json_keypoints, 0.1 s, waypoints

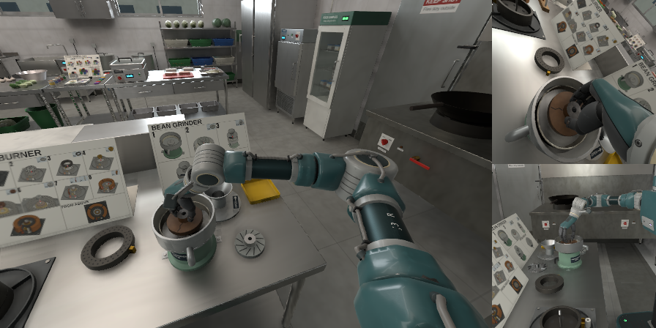R 543 -67 161, 0 1 -100, 83 55 0, 30, tips 15 24 124, 21 70 126, 4 69 125, -12 64 122, -28 65 109. Base. Camera 131 -45 597, 72 -39 -57, -47 -88 0
{"arm": {"points": [543.3, -67.5, 281.2, 521.9, -80.6, 161.2, 563.6, -52.9, 161.2], "thumb": [14.7, 24.3, 124.1], "index": [20.9, 69.5, 125.5], "middle": [3.7, 69.2, 125.0], "ring": [-12.1, 63.6, 121.6], "little": [-27.8, 65.1, 109.3]}, "base": [0.0, 0.0, 0.000]}

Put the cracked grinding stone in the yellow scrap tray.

{"arm": {"points": [544.8, -66.8, 291.3, 529.4, -76.6, 171.4, 558.9, -56.4, 171.3], "thumb": [17.0, 47.6, 116.9], "index": [20.1, 54.4, 121.6], "middle": [4.2, 62.5, 123.0], "ring": [-12.1, 63.3, 121.6], "little": [-27.8, 64.7, 109.3]}, "base": [-0.1, 0.0, -0.001]}
